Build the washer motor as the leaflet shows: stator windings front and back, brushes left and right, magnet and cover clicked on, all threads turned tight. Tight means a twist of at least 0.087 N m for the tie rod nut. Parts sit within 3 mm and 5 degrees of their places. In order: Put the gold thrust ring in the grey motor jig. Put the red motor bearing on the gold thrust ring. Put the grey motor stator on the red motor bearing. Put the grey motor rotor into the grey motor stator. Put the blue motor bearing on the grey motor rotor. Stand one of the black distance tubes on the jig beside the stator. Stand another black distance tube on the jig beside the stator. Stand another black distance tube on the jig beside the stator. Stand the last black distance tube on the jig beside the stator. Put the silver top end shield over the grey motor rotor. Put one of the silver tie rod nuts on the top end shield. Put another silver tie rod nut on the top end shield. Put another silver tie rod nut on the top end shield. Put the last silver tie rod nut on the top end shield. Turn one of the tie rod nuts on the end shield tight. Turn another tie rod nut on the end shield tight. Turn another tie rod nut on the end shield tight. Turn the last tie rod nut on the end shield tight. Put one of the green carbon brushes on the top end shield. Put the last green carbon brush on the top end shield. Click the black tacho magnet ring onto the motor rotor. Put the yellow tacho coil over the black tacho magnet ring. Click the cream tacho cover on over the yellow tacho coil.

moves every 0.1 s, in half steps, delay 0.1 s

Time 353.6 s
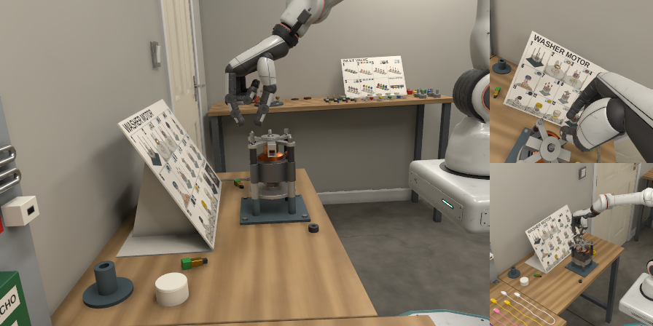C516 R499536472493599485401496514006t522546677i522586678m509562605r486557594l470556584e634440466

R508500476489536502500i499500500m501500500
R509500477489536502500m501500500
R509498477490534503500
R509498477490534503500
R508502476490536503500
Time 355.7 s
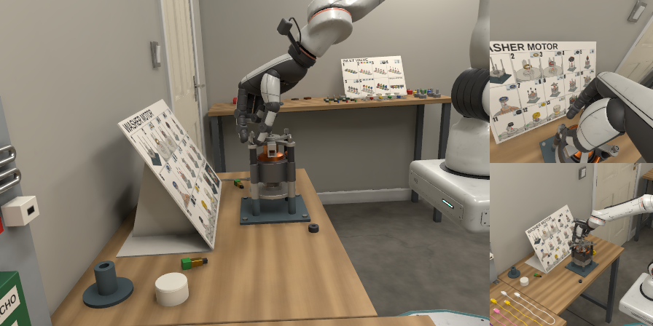C516 R499544462475594476431500572013t518539678i522586678m509562605r486557594l470556584e634440466

R526500455t507512498
R551500485500500500500t502505499
R547498520t500501500
R511502546t499498500
R474500545t499498501i500493499
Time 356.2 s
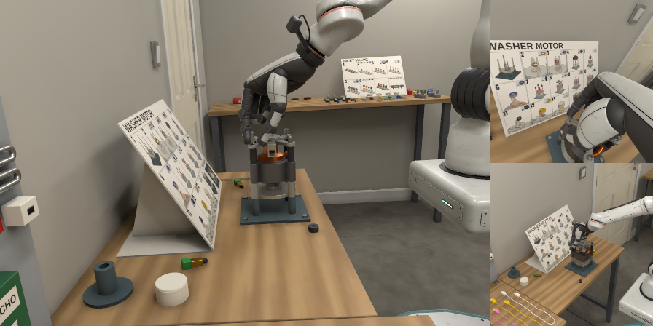C516 R504544457475594476431499572007t522548676i522592679m509562605r486557594l470556584e639440467

R450500518
R456500482i500499500
R491500458t506505500i500501500
R525502453t510509499i500501500
R549502484
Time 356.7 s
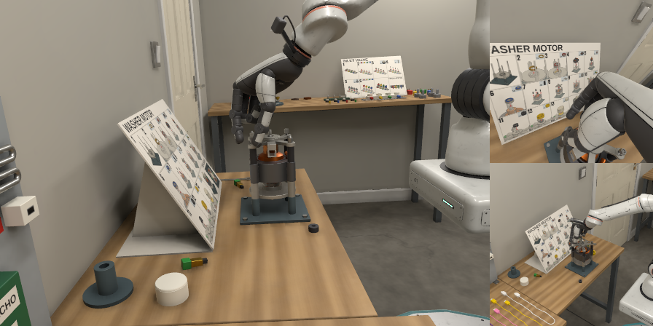C516 R498544458476594476431501572009t519543678i522586678m509562605r486557594l470556584e632440466

R547498520t501501499
R511500546t499499500
R473500547i500492498
R450500518i500498499
R455500484
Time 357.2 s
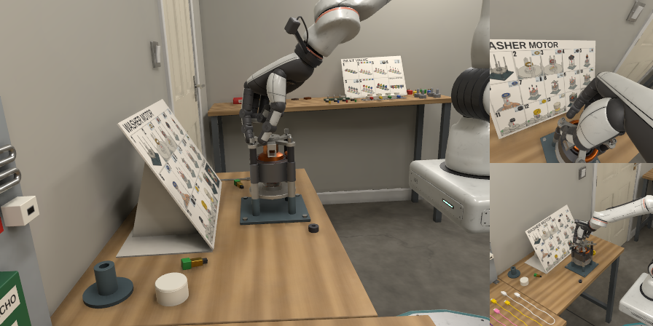C516 R502544462475594476431500572006t522547677i522587678m509562605r486557594l470556584e637440466

R491500458t505505499
R526502455t509510499
R549500484t503505499
R547496520t500501500
R514500545t499499500
